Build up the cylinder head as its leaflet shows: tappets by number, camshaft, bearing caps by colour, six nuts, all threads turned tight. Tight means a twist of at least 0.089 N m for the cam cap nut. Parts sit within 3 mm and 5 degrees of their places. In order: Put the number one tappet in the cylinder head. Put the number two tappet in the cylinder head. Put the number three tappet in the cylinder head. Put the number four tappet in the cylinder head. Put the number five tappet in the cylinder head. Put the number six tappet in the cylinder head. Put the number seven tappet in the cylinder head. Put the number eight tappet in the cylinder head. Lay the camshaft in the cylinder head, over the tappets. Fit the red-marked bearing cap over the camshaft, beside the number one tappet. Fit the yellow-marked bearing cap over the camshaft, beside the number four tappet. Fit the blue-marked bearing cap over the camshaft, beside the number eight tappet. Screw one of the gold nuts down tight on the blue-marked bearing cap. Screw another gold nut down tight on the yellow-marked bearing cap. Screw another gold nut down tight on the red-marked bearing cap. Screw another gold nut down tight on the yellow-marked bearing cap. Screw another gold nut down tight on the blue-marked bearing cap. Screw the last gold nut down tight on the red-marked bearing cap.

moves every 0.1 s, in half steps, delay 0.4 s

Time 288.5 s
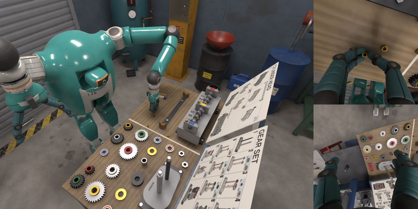C545 R415605333501600500569499573126t500425646i512574647m488574647e346573344 L497699441500600500465500406004t500512646i512491647m488491647e523606502

Lt500492497
hold
hold
hold
hold
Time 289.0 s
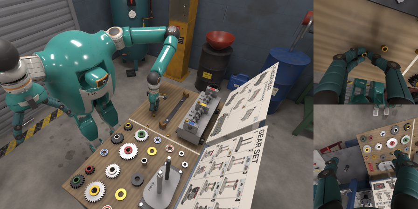C545 R415606333501600500569500573126t500425646i512574647m488574647e346573344 L497699441500600500465500406002t500511645i512492646m488492646e523606502

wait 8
L499500502
L503480504500496500500
L511454505500486500500
L534438507500456500500
L557438511500426500500e491462542
L573450514500406500500e490470540
L579462515500398500500e491478538
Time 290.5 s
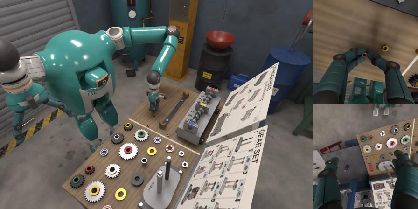C545 R415606333501600500569500573126t500425646i512574647m488574647e346573344 L497697442500600500466500406001t500510645i512492646m488492646e523605503

L581468516500396500500e492484532
L582468514500394500500e493486525
L582470514500394500500e494490517
L581470516500396500500e495490511
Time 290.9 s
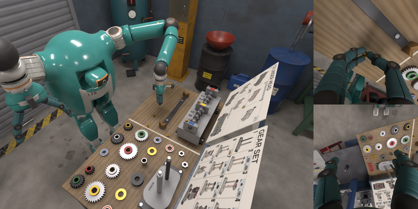C545 R415605333501600500569499573126t500425646i512574647m488574647e346573344 L509685444500600500516500401001t500510645i512492646m488492646e521597512

L581470516500396500500
L582468514500396500500
L581468516500396500500
L579470515501396498500
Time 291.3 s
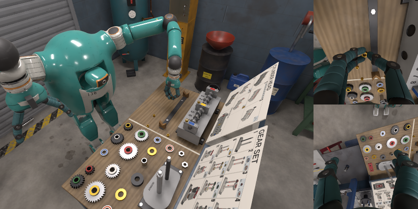C545 R415605333501600500569499573126t500425646i512574647m488574647e346573344 L527678447500600500582500443001t500510645i512492646m488492646e519594518

L579470515501396498500
L580470513500396500500e504494478
L582468514500396500500e505492471
L581470516500396500500e508498464
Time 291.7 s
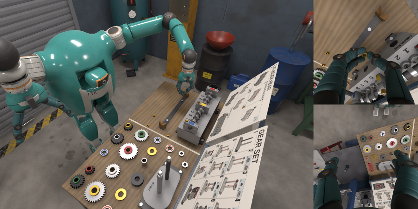C545 R415605333501600500569500573126t500425646i512574647m488574647e346573344 L545671451500600500598500518001t500510645i512492646m488492646e519593519

L579470515500398500500
L574472512500404500500
L558484509502424501500
L540494508503448499500
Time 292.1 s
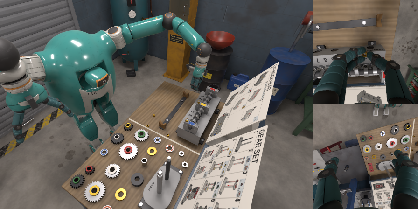C545 R415605333501600500569500573126t500425646i512574647m488574647e346573343 L563664455500600500556500583001t500510645i512492646m488492646e519592514

L520500505501474498500
L505500503
hold
hold
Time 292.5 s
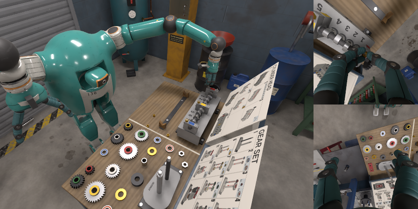C545 R415605333501600500569500573126t500425646i512574647m488574647e346573344 L578658458499600500489500599001t500510645i512492646m488492646e521593505

L500502500500500500500
hold
L500500500
hold
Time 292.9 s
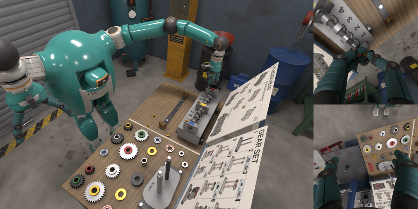C545 R415605333501600500569500573126t500425646i512574647m488574647e346573344 L581658458500600500477500597001t500510645i512492646m488492646e521594503

hold
hold
L497508501500466500500
L494514504500438500500
L496516505500452500500
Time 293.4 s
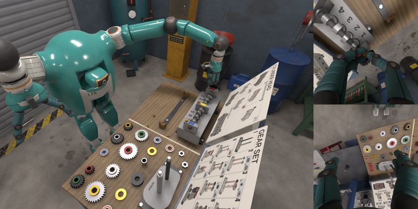C545 R415605333501600500569500573126t500425646i512574647m488574647e346573344 L581658458500600500477500597001t500510645i512492646m488492646e521594503

L499516502498480499500
L500516500
L501516498500508500500
L503510499500550500500
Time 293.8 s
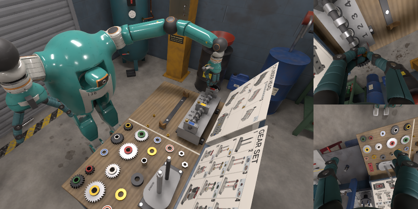C545 R415605333501600500569500573126t500425646i512574647m488574647e346573344 L580660459500600500451500587001t500510645i512492646m488492646e521594504

L502502501498594499500
L502502501498614499500
L503502499499618497500
L503502499501618498500
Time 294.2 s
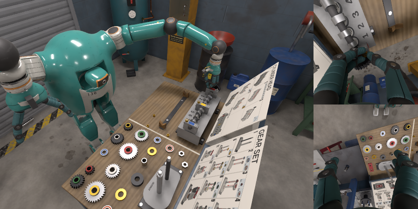C545 R415605333501600500569500573126t500425646i512574647m488574647e346573344 L580664459500600500454501589001t500511645i512493646m488492646e521595505

L503500499500620500500e500502491
L503500499500620500500
L501500498498618499500
L501500498498618499500
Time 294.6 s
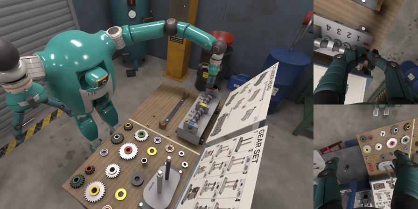C545 R415605333501600500569500573126t500425646i512574647m488574647e346573344 L581664459501600499536501593001t500511645i512492646m488492646e521597505

L501500498499618497500
L501500498499620497500
L501500498498620499500
L500500500500618500500
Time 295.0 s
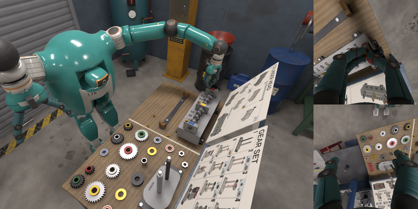C545 R415606333501600500569500573126t500425646i512574647m488574647e346573344 L581664459499600499595501530001t500511645i512492646m488492646e522598504

L498500499499618497500
L498500499499618497500
L500500500498618499500e500496500
L500500500498618499500
